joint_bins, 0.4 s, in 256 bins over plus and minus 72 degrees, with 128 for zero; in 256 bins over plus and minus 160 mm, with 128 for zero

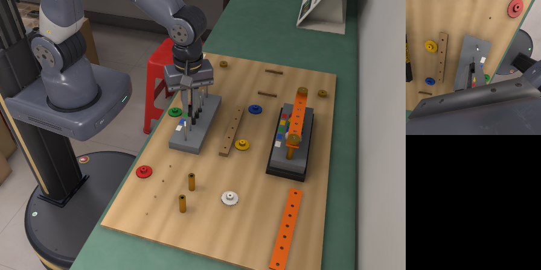R joints 1 24 97 0 59 50, 455 -4 924, 0 0 -100, -77 -64 0, 11. Torso joints 447. Base. Camera 773 -647 1521, -29 66 -70, 92 40 0

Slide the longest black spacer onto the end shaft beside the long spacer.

128 136 133 128 116 128 0 128 128 128 128
